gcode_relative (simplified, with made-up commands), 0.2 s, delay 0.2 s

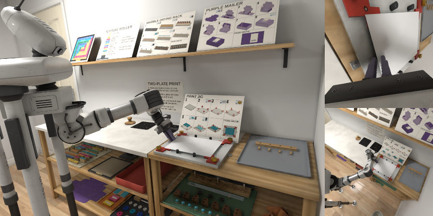R 731 277 841, 44 -43 -79, 56 -55 61, 13. Base. Camera 465 -879 1326, 18 96 -23, 98 -20 -7

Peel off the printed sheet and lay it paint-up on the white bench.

G91 G1 X1.4 Y-1.3 Z-0.9 A0.0 B0.0 C0.0 S0.5
